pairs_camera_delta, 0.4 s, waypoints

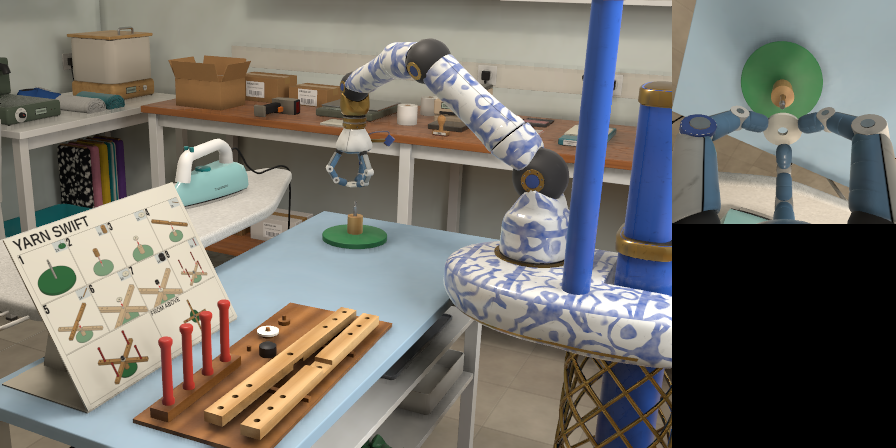R 45 -99 2112, -1 96 28, -41 26 -87, 35, tips 0 -27 132, 22 12 132, -21 12 132. Base. Camera 1465, 2 -95 -30

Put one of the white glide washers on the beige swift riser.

position x=+5 y=+29 z=+9 rotation rx=+0.3 ry=-0.1 rz=+0.6 grip=-15 thumb thumb_x=+0 thumb_y=+3 thumb_z=-2 index index_x=-3 index_y=-3 index_z=-2 middle middle_x=+3 middle_y=-3 middle_z=-2
